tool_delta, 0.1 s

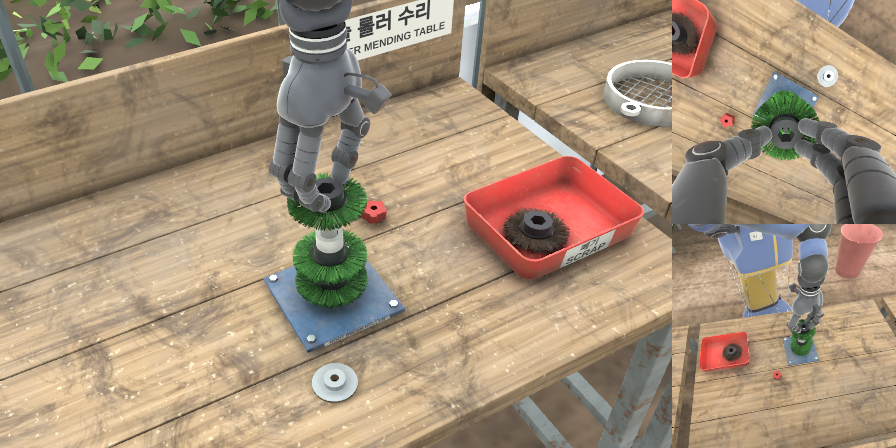R -32 539 681, 0 100 0, -62 0 -79, 31, tips 0 -27 176, 15 28 178, -15 26 178. Base. Camera 746, -3 67 74, 100 4 0

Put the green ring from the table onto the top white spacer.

R500500514500500500485t500514495i500489497m500489497 B500500500
